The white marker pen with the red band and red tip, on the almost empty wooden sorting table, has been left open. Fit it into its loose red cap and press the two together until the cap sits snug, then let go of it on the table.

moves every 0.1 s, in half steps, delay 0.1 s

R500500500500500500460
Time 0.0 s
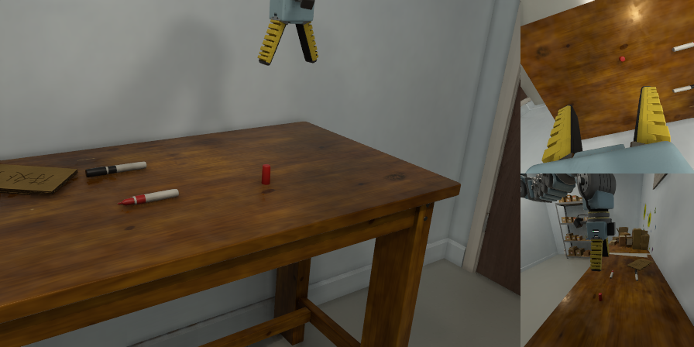C521 R515538526500600500416500447092e514465470

R488504499502506499460
R468512495506516500460
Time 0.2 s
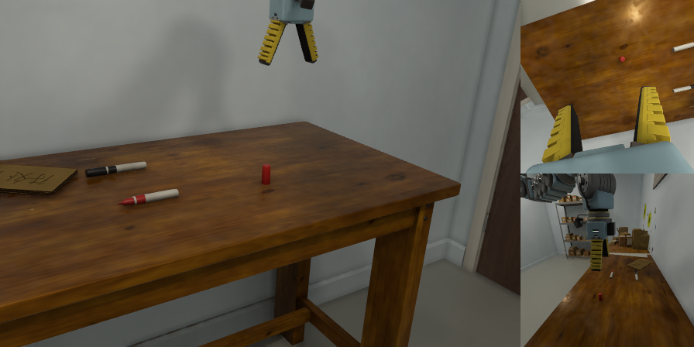C521 R515538526500600501414501448080e513465469

R444518491509524498462
R433522488511530497500
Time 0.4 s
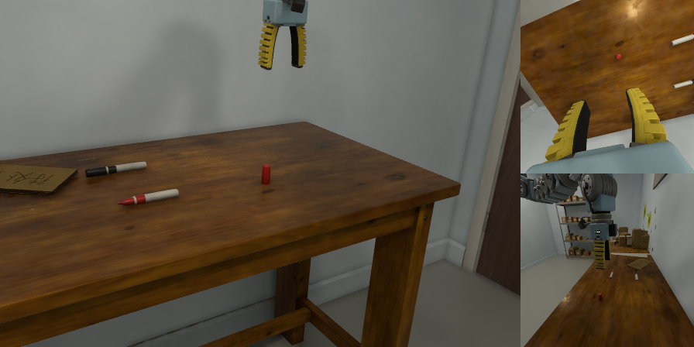C521 R511540526500600503411502454051e511467468

R423524487513534497500
R423528485514536495500
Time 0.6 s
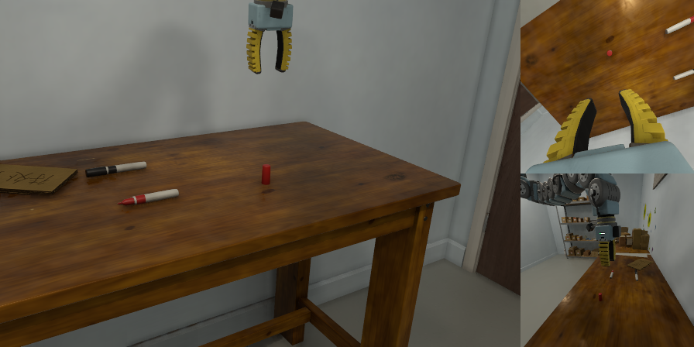C521 R500543524502600508405505468042e502471462

R423526485514536495500
R424524483514536495500
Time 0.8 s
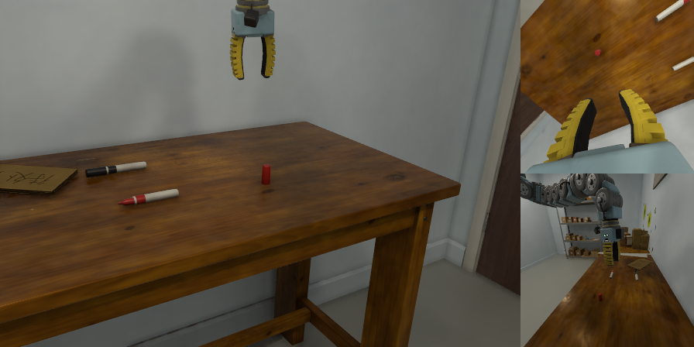C521 R494545523505599512403507478042e498472460

R427522480516536496500
R431520479516536496500
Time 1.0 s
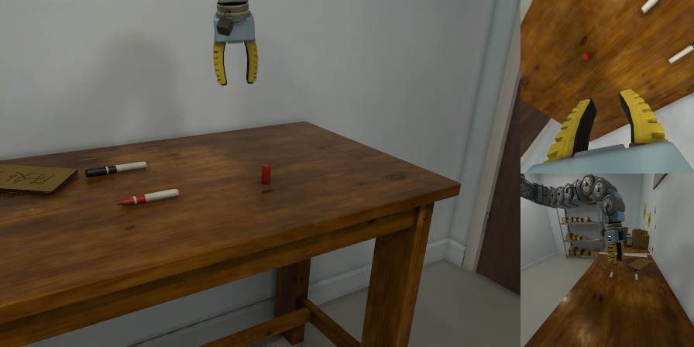C521 R486548521508598516401509493042e490474456

R435518472513536497500
R434516467513536497500
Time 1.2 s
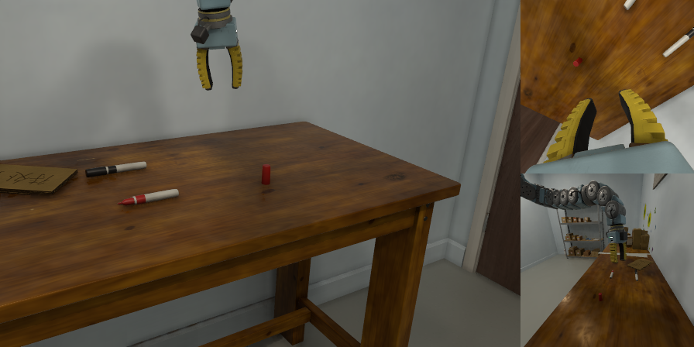C521 R479550518512597519401511507042e483476451

R438514460514536495500
R443514457514534495500
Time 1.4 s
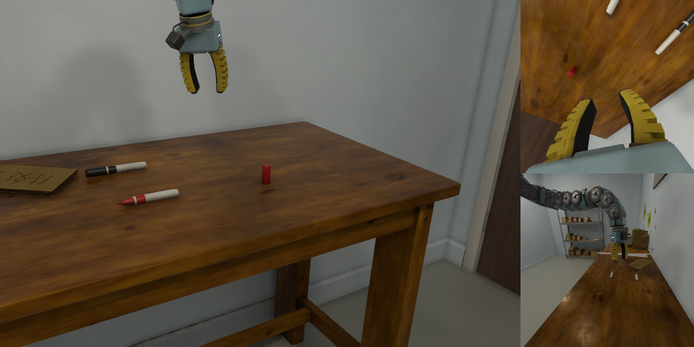C521 R470552513517596523404511525042e474478444

R447512452514536495500
R452508447514536495500
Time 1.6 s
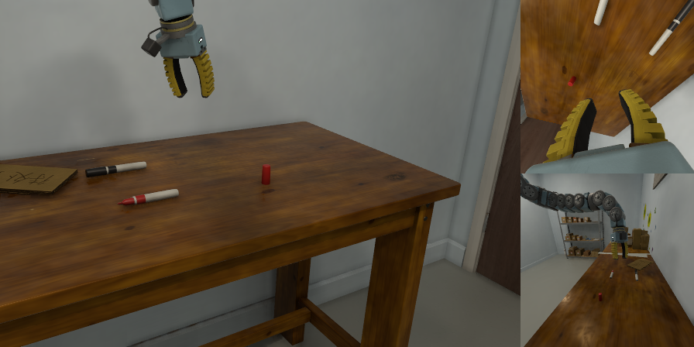C521 R464553508521594525408511538042e468480438

R452504441513536497500
R455502438513536497500
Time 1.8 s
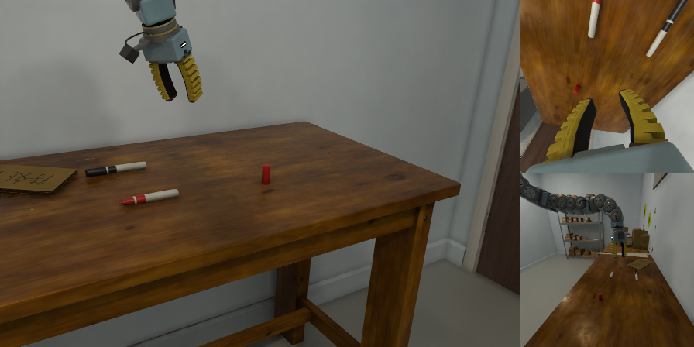C521 R459554501526593527414509551042e463482432

R456502434514536495500
R459504431514536495500
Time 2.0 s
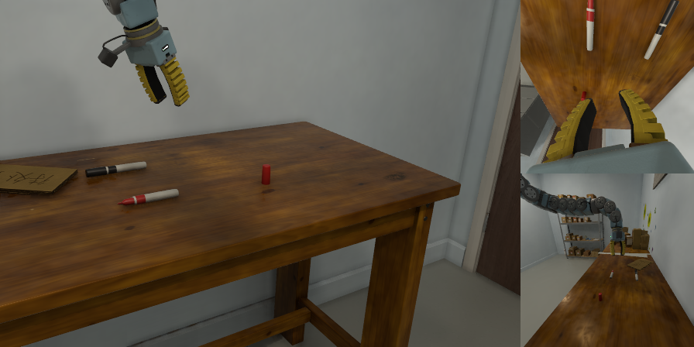C521 R454554494530591528422507562042e459484425

R458502433512536495500
R458502433512536495500
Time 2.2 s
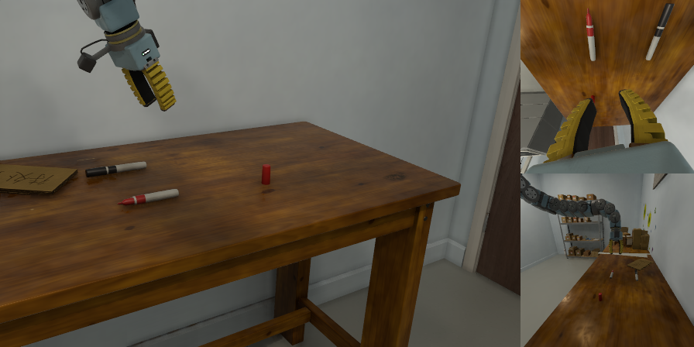C521 R450554488534590529429505570042e457485422

R465502440511532497500
R474502451507524498500
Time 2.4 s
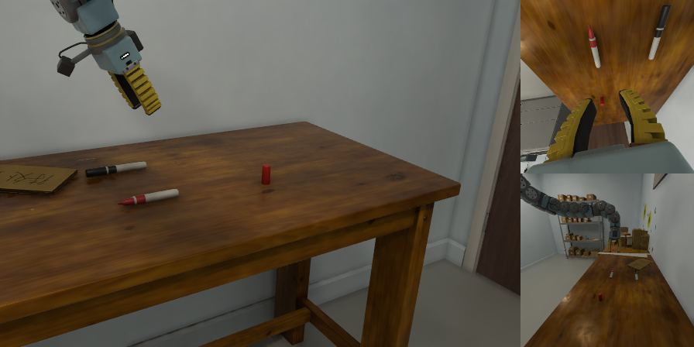C521 R445554480540587528441501581042e451487415

R483500470505516497500
hold
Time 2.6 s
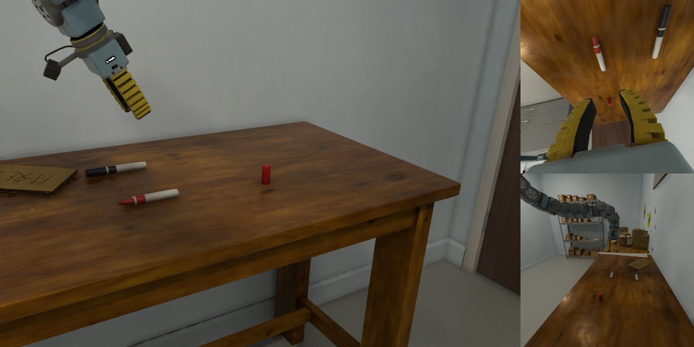C521 R443554477542587527445500584042e450487414

hold
R501498502
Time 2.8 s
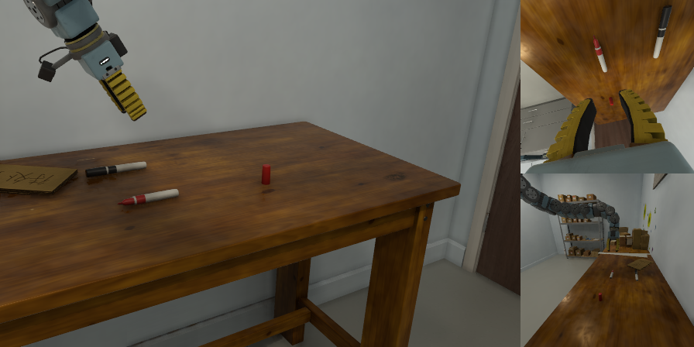C521 R443554476543586527447500585042e448488413

hold
R498504499
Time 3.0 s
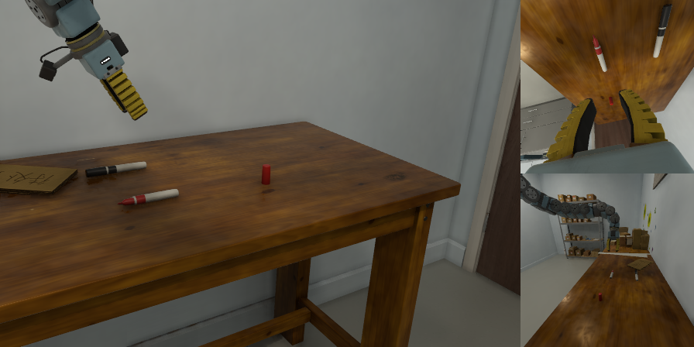C521 R443554476543586527447500585042e448488413

R500514500e496508501
R500528500e496522499
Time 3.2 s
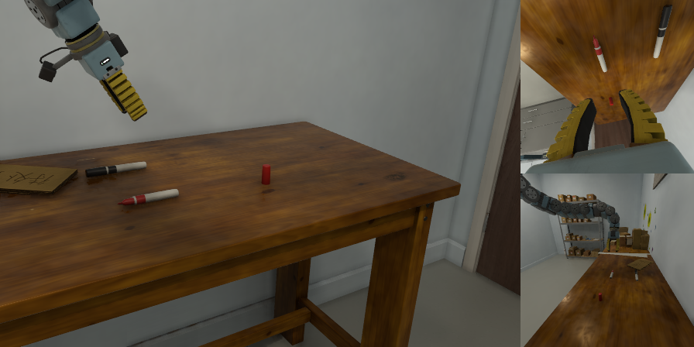C521 R443555476543586527447500585042e448488413

R501540498e498536499
R501546498e499542502
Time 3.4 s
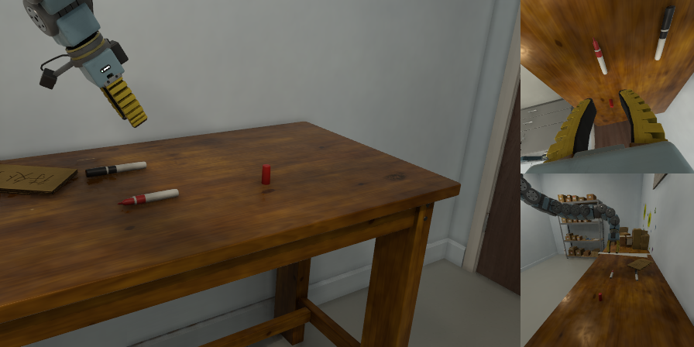C521 R443559476542586527447500585042e448490413

R500538500e500536500
R500536500e500536500
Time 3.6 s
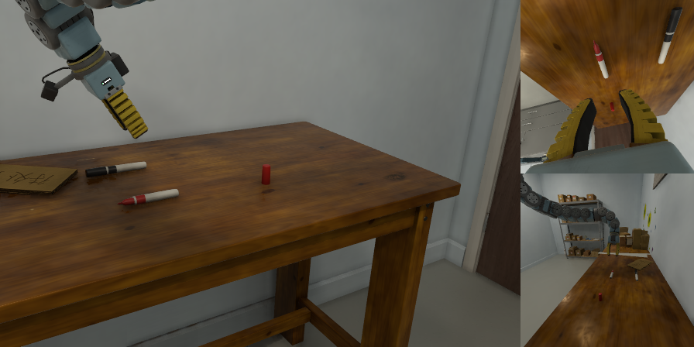C521 R443564476543586527447500585042e448496413

R500536500e502536501
R502534501e499532502
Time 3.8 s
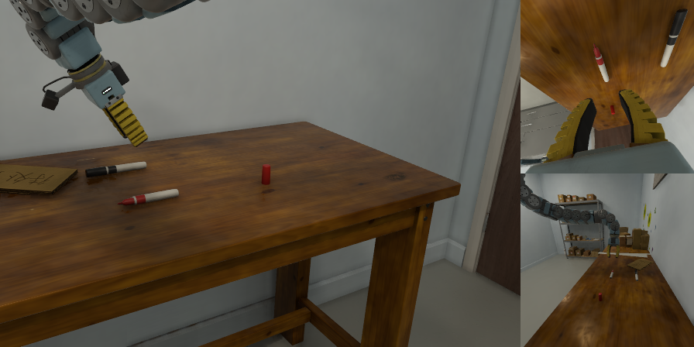C521 R443568476543586527447500585042e448498413

R500530500e500530500
R500530500e500530500
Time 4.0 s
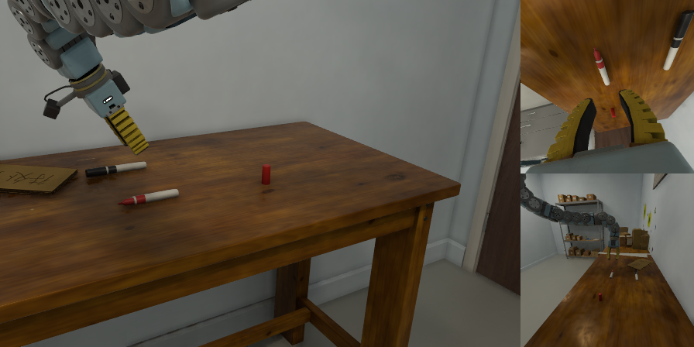C521 R443572476543586527447500585042e448504413

R501532498e500532500
R500528500e500528500
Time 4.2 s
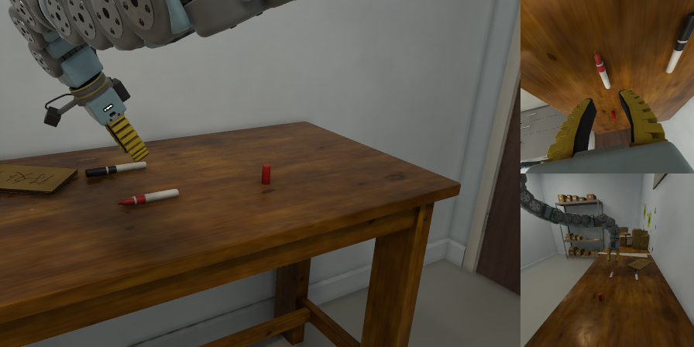C521 R443575476543586527447500585042e448507413

R500528500e500528500
R500526500e500528500
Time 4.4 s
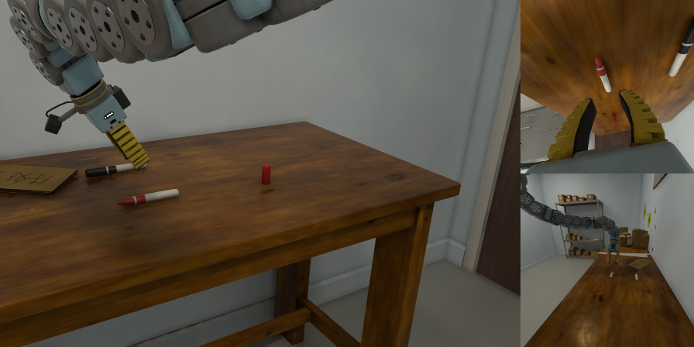C521 R443578476543586527447500585042e448509413

R500528500e500528500
R500530500e498530499
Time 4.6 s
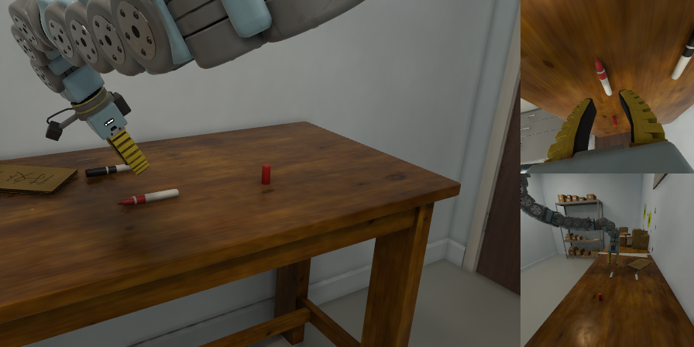C521 R443581476543586527447500585042e448512413

R500534500e498534499
R501530498e500534500
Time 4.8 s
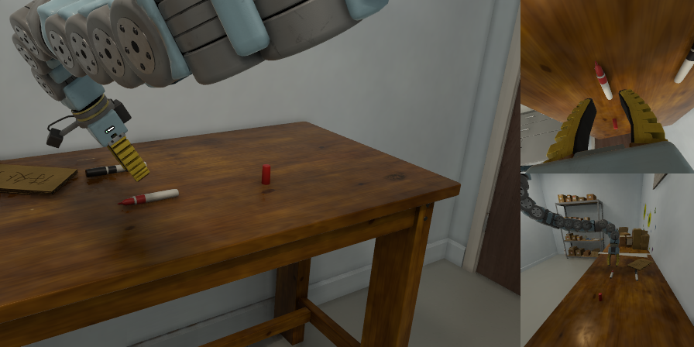C521 R443585476542586527447500585042e448517413

R500520500e501528498
Re498514499
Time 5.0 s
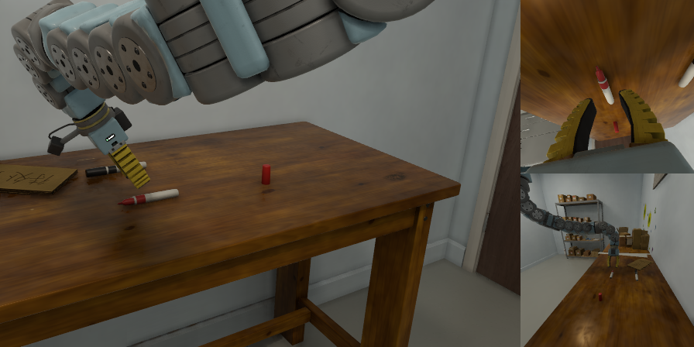C521 R443588476542586527447500585042e448520413

hold
hold
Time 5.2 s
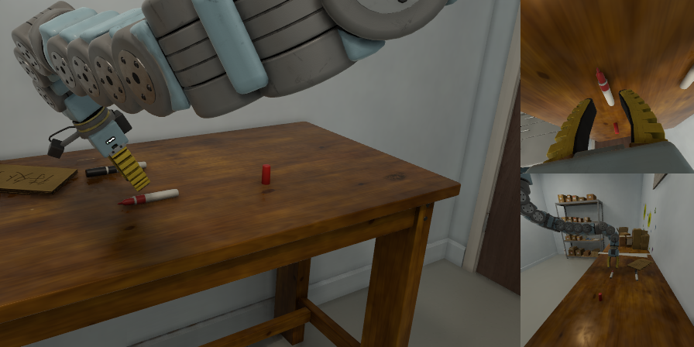C521 R443588476542586527447500585042e448521413

hold
hold
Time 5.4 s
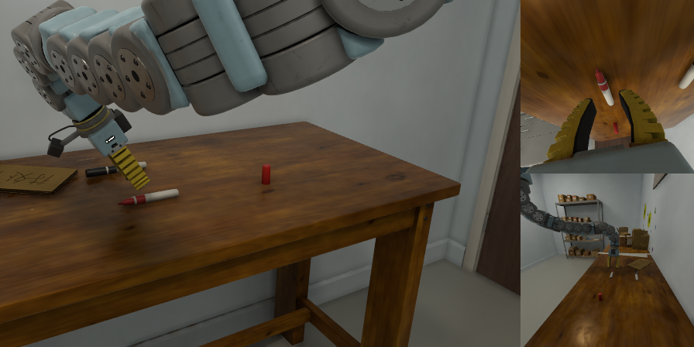C521 R443588476543586527447500585042e448520413

hold
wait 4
R511514505
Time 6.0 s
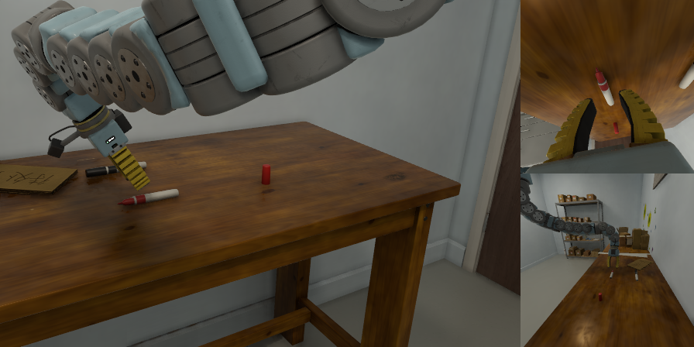C521 R443588476543586527447500585042e448520413

R525530509498500501500
R530538510
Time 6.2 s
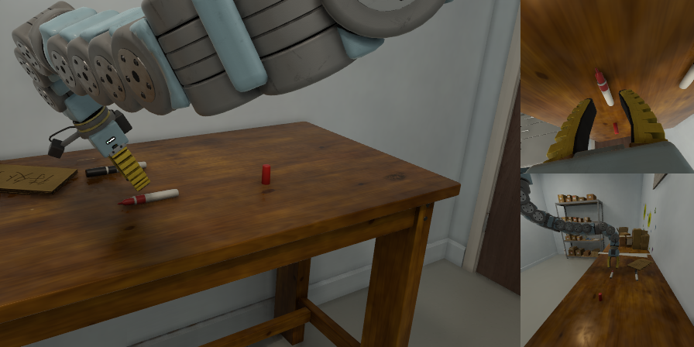C521 R443589476542586527447500585042e448521413

R524536511
R514530510
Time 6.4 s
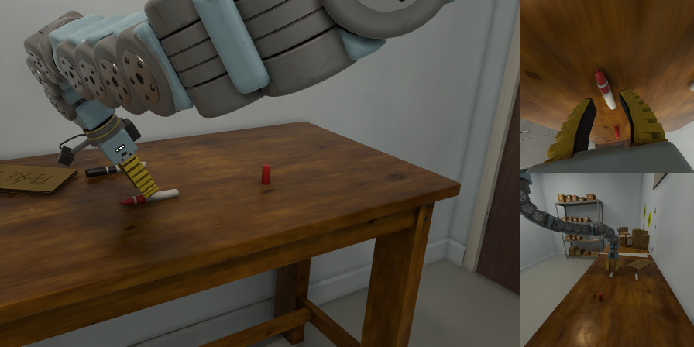C521 R448594478543587526447501585042e451524415

R510522509
R505512504
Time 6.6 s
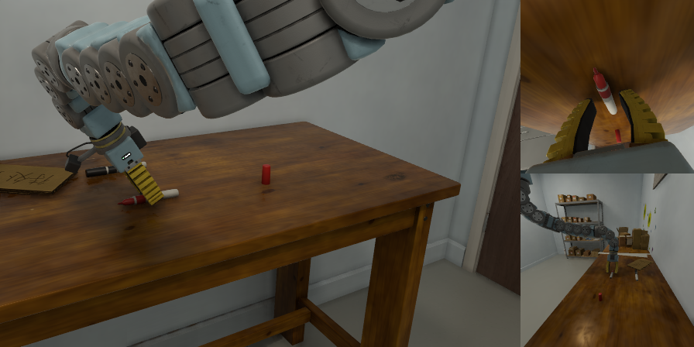C521 R449597479542587526447501585042e451525416

hold
hold
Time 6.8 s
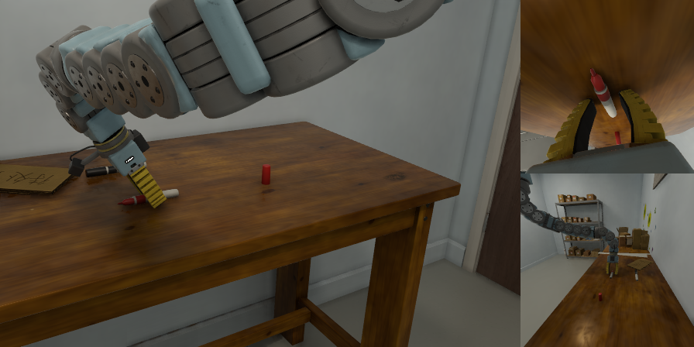C521 R450598479542587526447500585042e452525416

R498502499500500500460
R498502499500500500460
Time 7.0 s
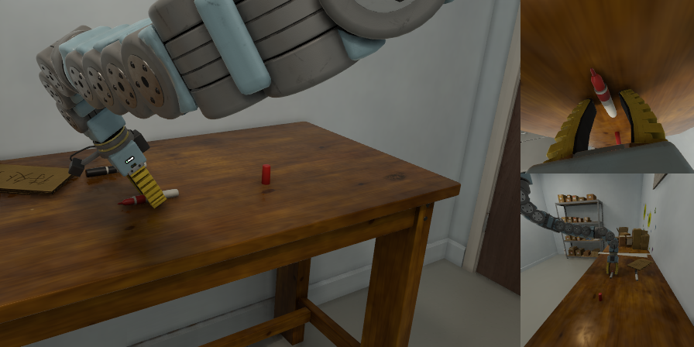C521 R450598479542587526447500585042e452525416

R501502498500500500460
R503500497500500500470
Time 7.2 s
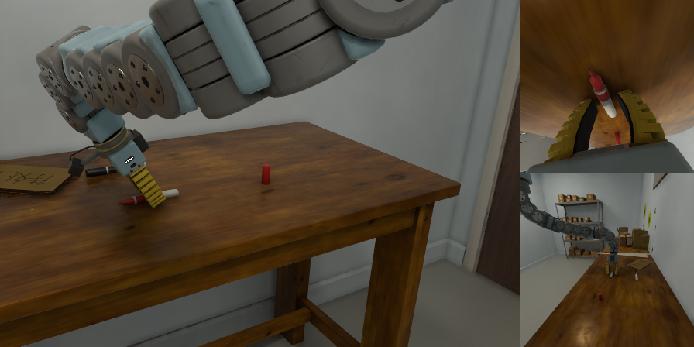C521 R449598479542587526447500585030e452525416

R500500500
hold
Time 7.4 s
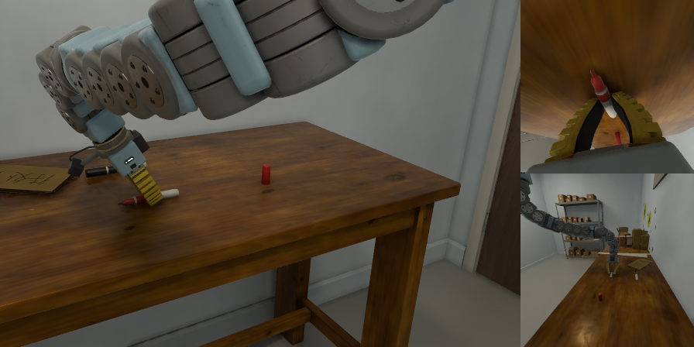C521 R449598479542587526447500585013e452525416

R502494501
R502478501
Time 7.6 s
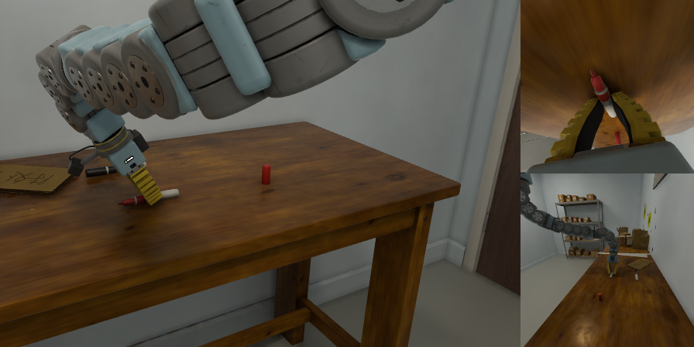C521 R449598479542587526447500585012e452525416

R500466500
R499464502
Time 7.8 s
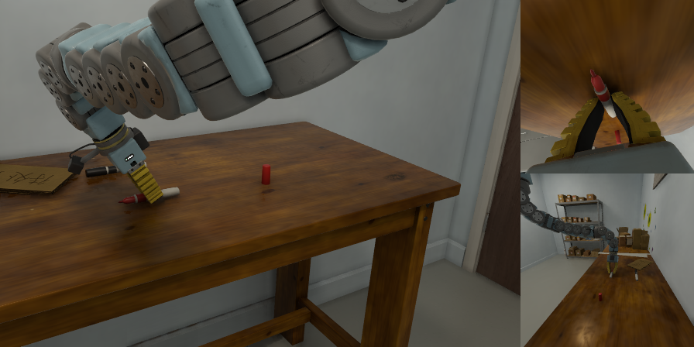C521 R450596479542587526447500585012e452524415

R498474499
hold
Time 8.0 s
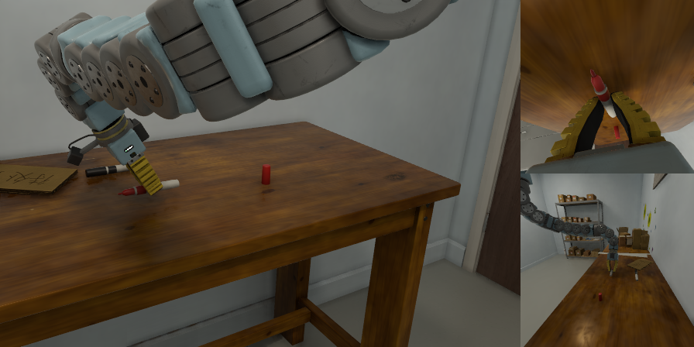C521 R449591479542587526447500585012e452522415

R500498500
hold
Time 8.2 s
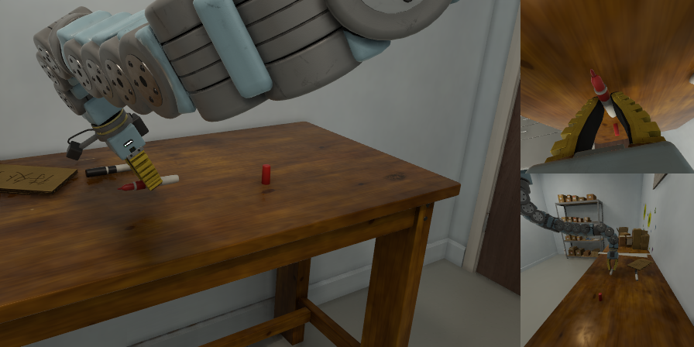C521 R449590479542587526447500585012e452521415

hold
R509496519497504510500
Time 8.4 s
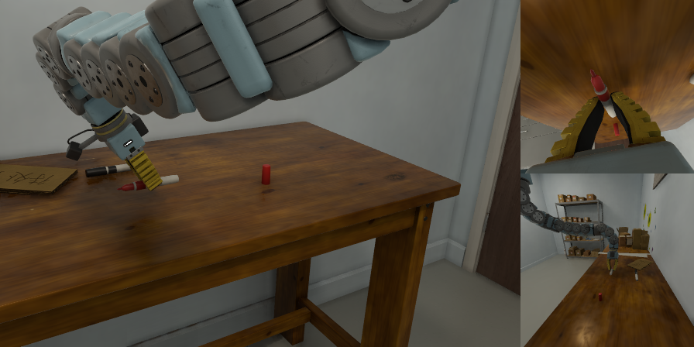C521 R449590479542587526447500585012e452521415

R516492540495508519500
R523488560494510529500
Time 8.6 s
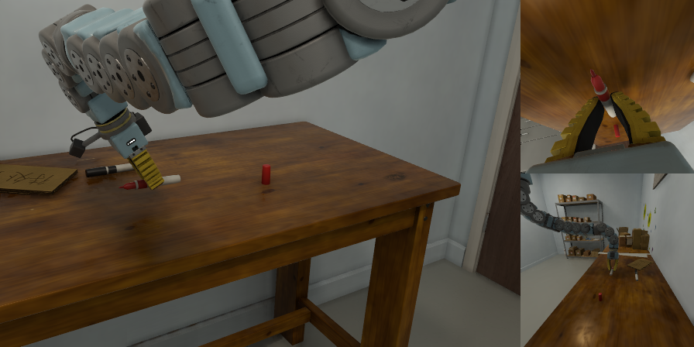C521 R451590481539589524449499586012e453520416

R523488567493510533500
R527490568492510537500
